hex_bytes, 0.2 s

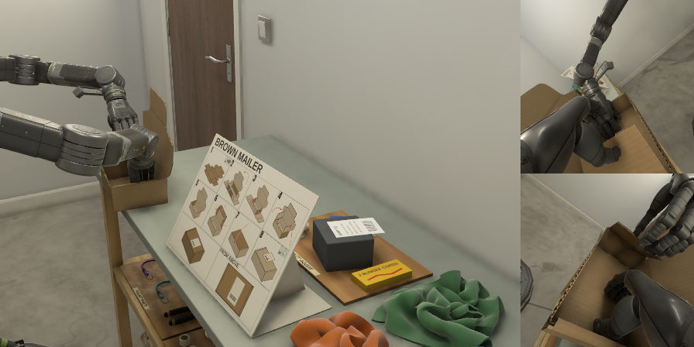R -358 733 1586, 0 100 1, -28 -1 96, 50, tips 16 15 125, 21 80 125, 4 79 125, -12 80 122, -28 82 109. L -412 621 1669, 10 96 -24, -39 27 88, 52, tips 15 -13 125, 21 -79 125, 4 -79 125, -12 -80 122, -28 -82 109. Base. Camera 1571, 0 39 92, 100 1 0

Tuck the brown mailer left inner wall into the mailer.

8028047FF800800800A218008008008008008008008008008008008008008008008028057FE8008008007FC800800800800800800800800800800800800800800800800800800
